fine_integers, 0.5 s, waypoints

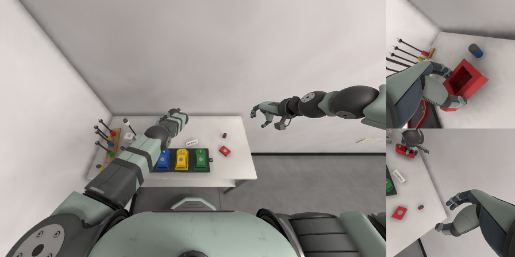R 450 -272 1131, 0 1 -100, 91 42 0, 43, tips 13 11 104, 20 67 106, 6 67 105, -8 34 55. L 597 192 849, 0 0 -100, -18 -98 0, 51, tips 12 -8 105, 20 -71 105, 5 -71 105, -8 -34 50. Base. Head 0 56. Camera 127 -3 1554, 56 0 -83, 0 -100 0
45018,-27249,113060,-16941,-26426,-91,4342,1289,1099,10433,2003,6717,10559,556,6685,10514,-806,3350,5547,59698,19249,84948,31278,-2854,26,5071,1235,-752,10463,1999,-7077,10528,514,-7090,10536,-843,-3394,5017,0,0,0,-16,9775

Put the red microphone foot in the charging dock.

44990,-27195,113076,-16945,-26431,-79,4373,1305,1092,10423,2009,6735,10560,552,6691,10510,-805,3350,5557,55386,20856,87339,31162,-4041,-119,3599,1467,-3951,9753,1881,-5306,10314,442,-5515,10217,-844,-3443,4864,-2,-6,-3,-19,9772
